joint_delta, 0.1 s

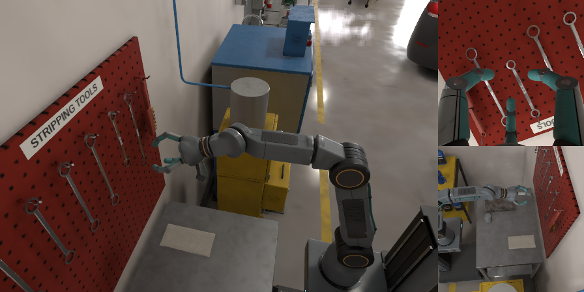R joints -2 13 77 2 26 -48, 726 35 611, 92 9 -38, 27 55 79, 66, tips 0 -41 144, 35 21 144, -36 21 144. Torso joints 590. Camera 395 628 1233, 17 -73 -66, -97 -23 0

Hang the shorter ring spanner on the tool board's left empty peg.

R486456576412570550503t500499501i501500502m498501502
